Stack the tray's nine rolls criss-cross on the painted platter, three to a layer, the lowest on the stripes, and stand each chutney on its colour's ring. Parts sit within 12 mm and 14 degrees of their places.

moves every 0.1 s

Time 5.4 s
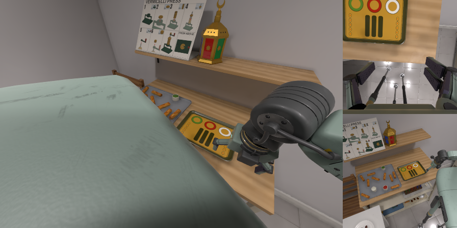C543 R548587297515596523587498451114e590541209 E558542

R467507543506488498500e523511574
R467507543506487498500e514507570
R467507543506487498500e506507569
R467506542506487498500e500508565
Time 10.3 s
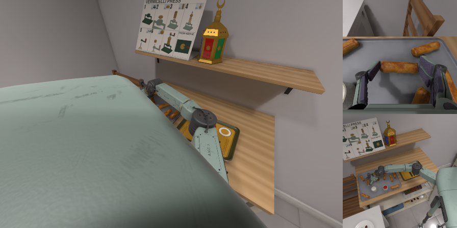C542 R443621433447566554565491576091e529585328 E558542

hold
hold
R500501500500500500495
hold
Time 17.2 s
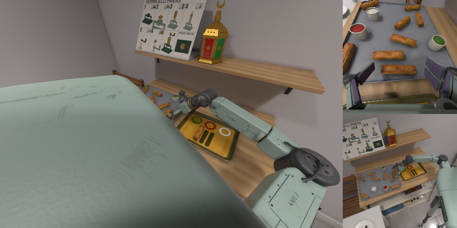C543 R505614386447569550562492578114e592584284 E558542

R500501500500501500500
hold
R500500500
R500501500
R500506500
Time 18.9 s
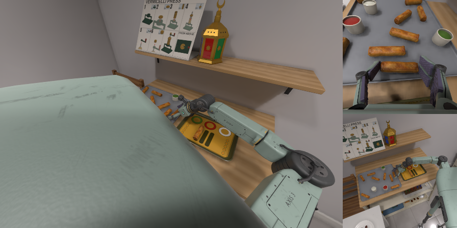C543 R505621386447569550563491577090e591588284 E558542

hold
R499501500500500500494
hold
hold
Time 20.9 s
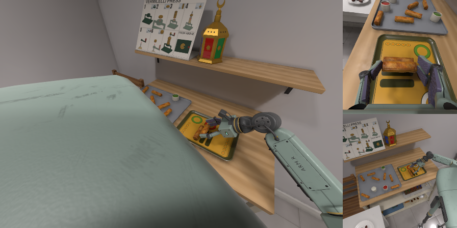C543 R543613344443568545555491583084e602597233 E558542

hold
hold
hold
R499509500
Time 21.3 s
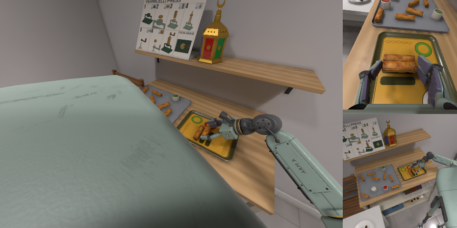C543 R544614343443569545555491583084e602597232 E558542

R499516501
R499515501
R500511501500500500521
R500506500
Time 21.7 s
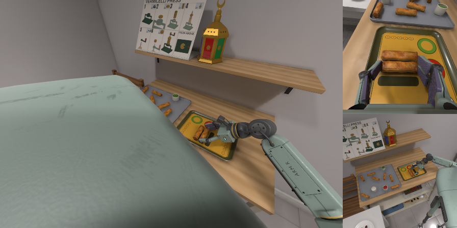C543 R543620343442569544555492583087e601600231 E558542

hold
hold
hold
hold
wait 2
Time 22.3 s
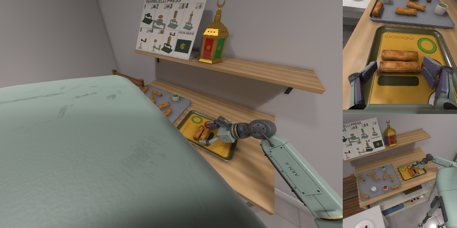C543 R543620343443569545555492583105e601601231 E558542

R501492500
R500483501
R490475508
R479473517500500499509
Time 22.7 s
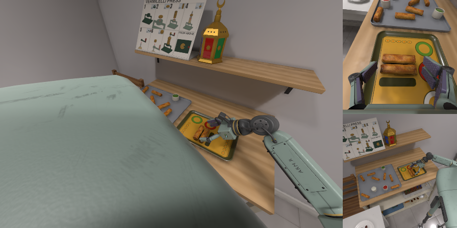C542 R542614345443569545555492583105e602597234 E558542

R468480526
R462490531500501500500
R461498532
R460500533
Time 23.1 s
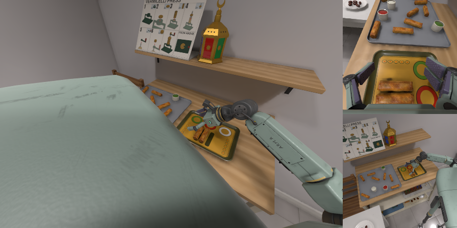C543 R527608357444569545555492583114e602588253 E558542

R460500533
R460500533
R459501533
R460504534501501500500
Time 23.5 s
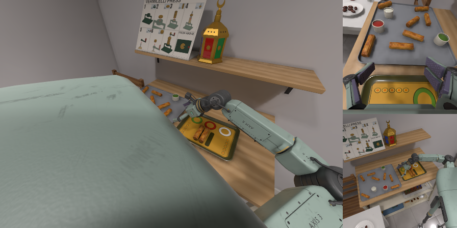C543 R509608372443569544555492583114e597583274 E558542

R462508533
R465511530e478502538
R472513523
R482513515
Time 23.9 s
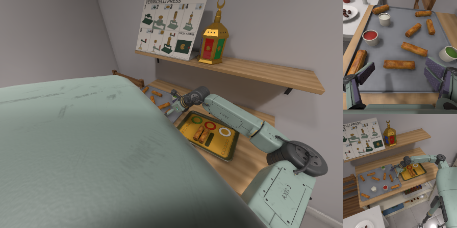C543 R494613384444569545555492583114e588583290 E558542

R492508507
R498503502500501500500
hold
hold
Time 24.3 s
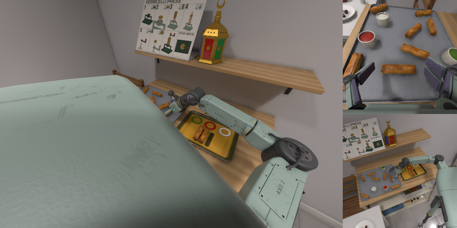C543 R491615386444569545556492582114e586584292 E558542

R500506501501500501500
R499512501
R499515501
R499513501500500500481
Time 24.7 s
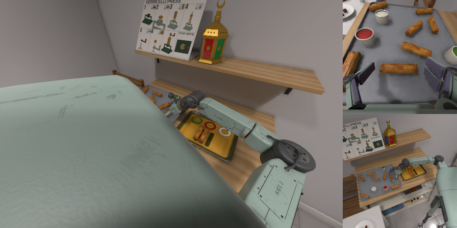C543 R491619387443568546556491582114e586586292 E558542

R499510501
R500506500
hold
hold
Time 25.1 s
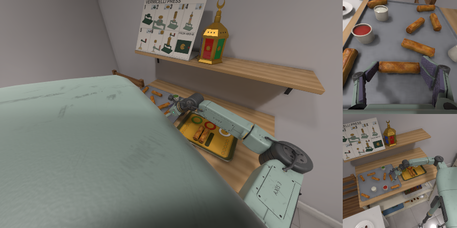C543 R491622387443568546556491582097e586588292 E558542

R500500500500500500495
hold
R500500500500500500494
hold
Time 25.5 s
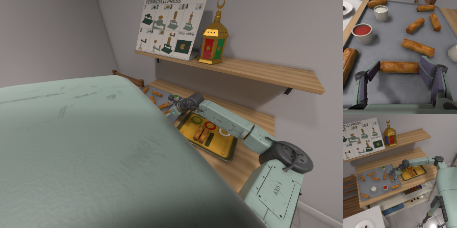C543 R491622387443568546556491582093e586588292 E558542

R500501501500500500493
hold
R500501500
R500501500500500500495
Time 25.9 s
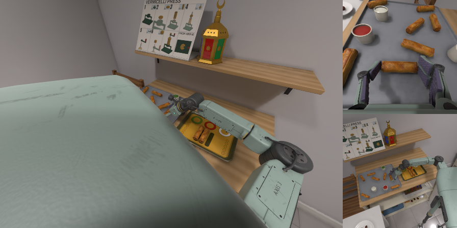C542 R491622387443568546556491582087e586588292 E558542

hold
hold
hold
R499493500
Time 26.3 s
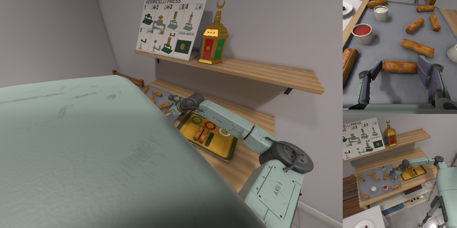C542 R491622387443568546556491582085e586588292 E558542

R501483499
R508472493
R518468485
R529476477
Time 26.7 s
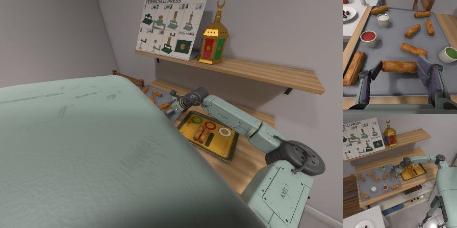C543 R495611383443568546556491582084e589583288 E558542

R536489471
R540496468
R541499467499499500500
R540501467
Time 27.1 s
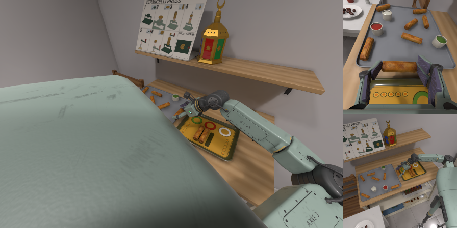C542 R512608370443568546556491582084e598585270 E558542

R540502468
R540502468
R540502467
R541501467499499500500
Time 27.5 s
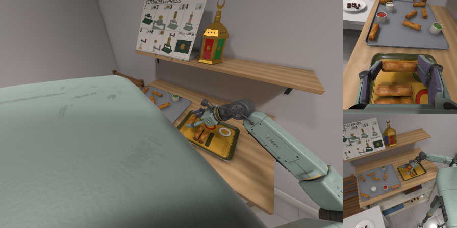C543 R529609356443568546556491582084e603590249 E558542

R541502467
R540505468
R537509470
R525513479
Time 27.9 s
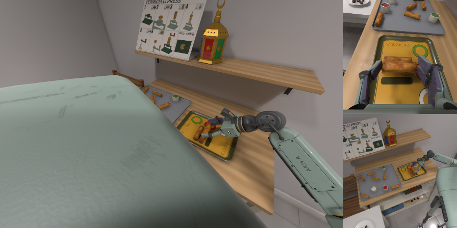C542 R546610342443568545556492583084e602596230 E558542

R515515488
R506510496
R502504499
hold
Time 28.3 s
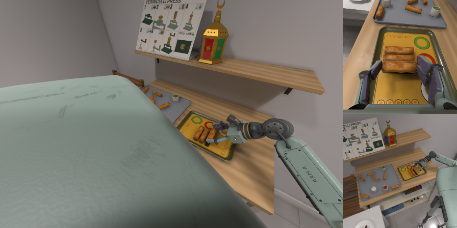C543 R550615339443569545555492583084e601599226 E558542

R500500500
R500501500
R500507501500499500500
R500514501
